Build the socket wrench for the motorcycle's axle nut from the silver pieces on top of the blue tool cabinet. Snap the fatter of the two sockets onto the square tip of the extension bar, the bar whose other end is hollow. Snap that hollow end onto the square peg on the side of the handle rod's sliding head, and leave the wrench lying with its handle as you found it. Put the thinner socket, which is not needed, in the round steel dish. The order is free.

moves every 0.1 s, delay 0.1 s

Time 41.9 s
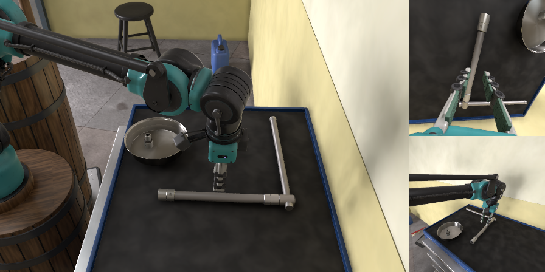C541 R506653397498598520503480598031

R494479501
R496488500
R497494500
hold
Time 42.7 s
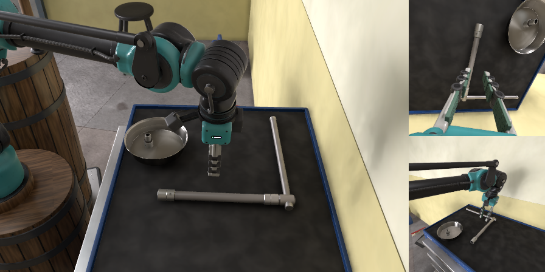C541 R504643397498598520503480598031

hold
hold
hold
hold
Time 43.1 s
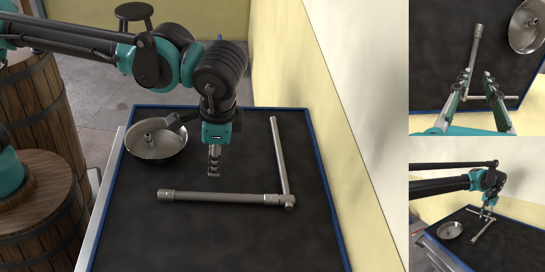C541 R504643397498598520503480598031

done
